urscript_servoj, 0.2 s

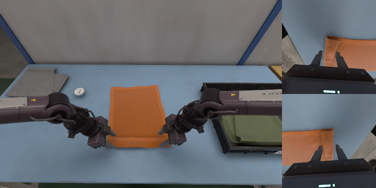R joints 97 49 -126 117 -37 4 60, 388 -93 54, -2 44 -90, -100 -6 0, 45. L joints 96 57 -125 120 -39 1 60, 381 125 55, 2 -43 -90, 100 5 0, 45. Torso joints 760. Base. Head 0 49. Camera 134 0 648, 66 0 -75, 0 -100 0
servoj([1.6929, 0.8478, -2.1978, 2.0370, -0.6531, 0.0665, 1.0466]) # right
rq_move(151) # right
servoj([1.6774, 0.9931, -2.1851, 2.0998, -0.6839, 0.0097, 1.0451]) # left
rq_move(150) # left
set_torso([0.760])
set_base([0.000, 0.000, 0.0000])
set_head([0.0006, 0.8513])

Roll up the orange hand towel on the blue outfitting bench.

servoj([1.6977, 0.8359, -2.1960, 2.0486, -0.6681, 0.0402, 1.0673]) # right
rq_move(158) # right
servoj([1.6802, 0.9801, -2.1843, 2.1086, -0.6967, -0.0159, 1.0602]) # left
set_base([0.000, 0.000, -0.0001])
